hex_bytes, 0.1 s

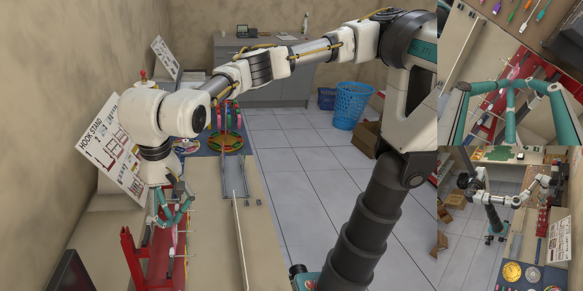R -110 482 408, 5 100 3, -99 5 -11, 0, tips 0 -6 199, 4 5 198, -5 4 199. Base. Camera 760, 0 55 83, 100 0 0

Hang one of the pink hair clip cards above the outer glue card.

7F384280B800800800FFF800800800800800800800800800800800800
